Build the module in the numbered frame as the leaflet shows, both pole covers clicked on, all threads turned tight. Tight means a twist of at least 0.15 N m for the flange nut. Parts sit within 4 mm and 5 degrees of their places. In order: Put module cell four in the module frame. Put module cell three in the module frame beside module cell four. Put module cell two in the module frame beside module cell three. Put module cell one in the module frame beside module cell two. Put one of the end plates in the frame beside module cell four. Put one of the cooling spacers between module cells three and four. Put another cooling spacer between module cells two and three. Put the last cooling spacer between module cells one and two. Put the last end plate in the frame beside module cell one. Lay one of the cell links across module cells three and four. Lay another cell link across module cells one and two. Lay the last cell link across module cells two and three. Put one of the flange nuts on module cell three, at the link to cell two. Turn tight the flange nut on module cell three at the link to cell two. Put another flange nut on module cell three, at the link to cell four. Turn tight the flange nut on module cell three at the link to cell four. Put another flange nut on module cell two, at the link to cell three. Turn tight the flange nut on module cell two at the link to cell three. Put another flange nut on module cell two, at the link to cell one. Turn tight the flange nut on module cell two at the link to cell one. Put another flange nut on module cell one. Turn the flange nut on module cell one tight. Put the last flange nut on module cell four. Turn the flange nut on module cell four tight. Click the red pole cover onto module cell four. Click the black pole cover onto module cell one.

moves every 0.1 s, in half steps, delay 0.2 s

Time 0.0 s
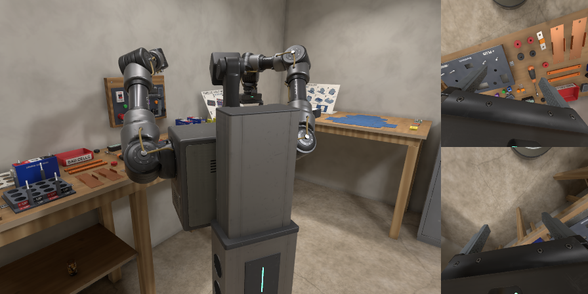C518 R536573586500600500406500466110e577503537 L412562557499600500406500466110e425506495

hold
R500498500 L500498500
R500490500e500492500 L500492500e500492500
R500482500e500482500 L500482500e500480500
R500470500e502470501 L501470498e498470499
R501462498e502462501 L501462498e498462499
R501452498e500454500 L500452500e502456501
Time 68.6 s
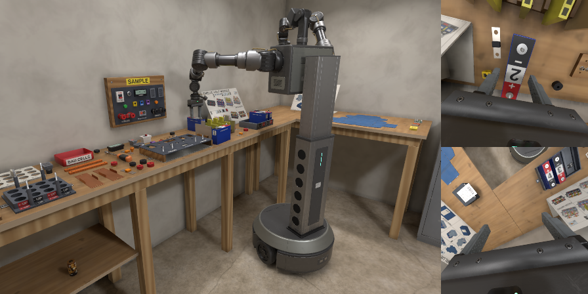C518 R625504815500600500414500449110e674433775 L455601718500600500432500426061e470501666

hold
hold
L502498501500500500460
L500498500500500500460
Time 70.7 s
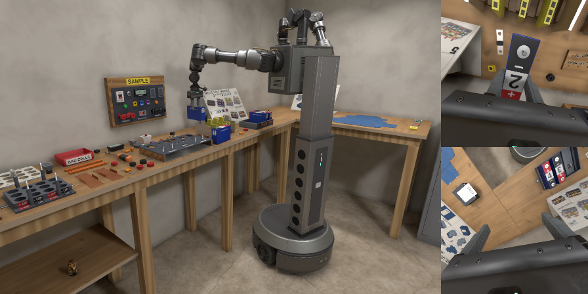C518 R625504815500600500414500449110e674433775 L457576718500600500429500429040e470488662

L617428499500584500500e512446487
L636458500500600500500e510464502
L645482508500610500500e513472527
L646488522501612498500e519474550
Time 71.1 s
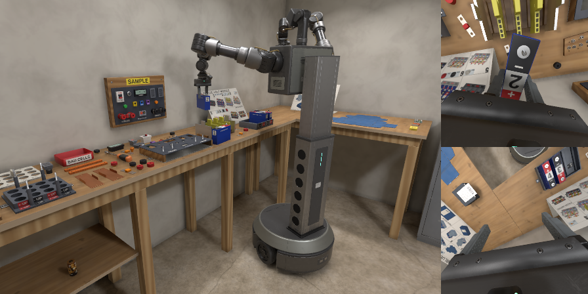C518 R624504815500600500414500449110e674434775 L475562717500600499404500471040e472477659

L644492534501614498500e529472574
L639492545501612498500e537474590
L638492553500612500500e549474608
L638492559500610500500e560474614
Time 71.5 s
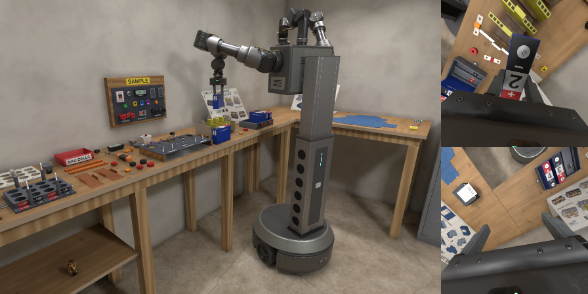C518 R624504815500600500414500449110e674433775 L502561723500600500410500544040e477472671

L636492563500610500500e570478616
L634492564501610498500e580478612
L632492563501608498500e588484608
L631492565501608498500e597484603
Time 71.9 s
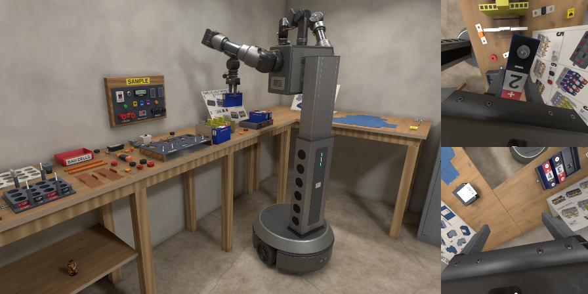C518 R625504816500600500414500449110e674434775 L528561734500600499463501593040e489468694

L626498561500604500500e600492596
L617506558501598498500e598498584
L602526547503584499500e582522574
L579544538503566499500e567540563
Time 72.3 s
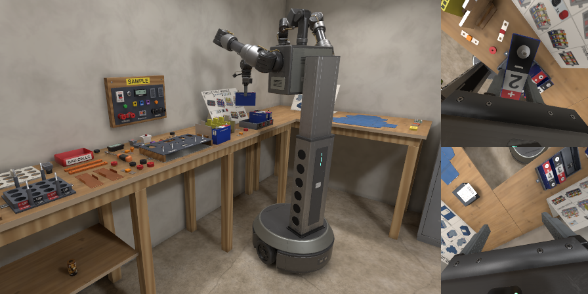C518 R625504816500600500414500449110e674433775 L552562747500600499532501595040e508467713

L553560523500546500500e549550550
L533566515500530500500e535552537
L515568506500514500500e519554527
L506564502500506500500e510550519
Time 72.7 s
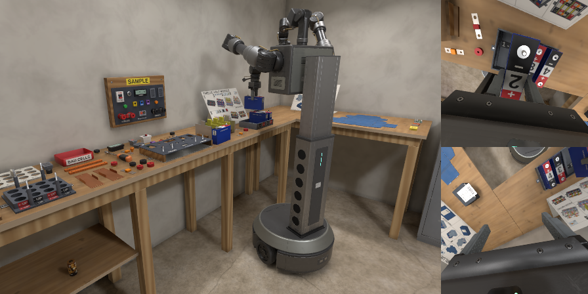C518 R625504816500600500414500449110e674434775 L565576753500600500564500577040e519476723

L501560498e503548514
L499552497e506538511
L501528498e504520506
Le502504501
